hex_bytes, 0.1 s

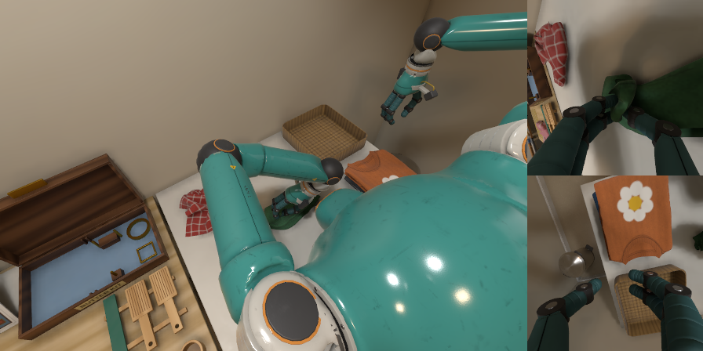R 374 523 614, 1 100 0, -93 1 -37, 37, tips 0 -27 145, 12 27 146, -12 27 146. L -8 710 393, -61 79 -7, 79 61 9, 0, tips 0 14 145, 12 -3 146, -12 -1 146. Base. Camera 1545, -6 79 61, 100 8 0

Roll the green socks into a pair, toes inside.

800800800800800800B50800800800800800800800800800800800800800800800D1E80084D80D80078980C80078980C800800800
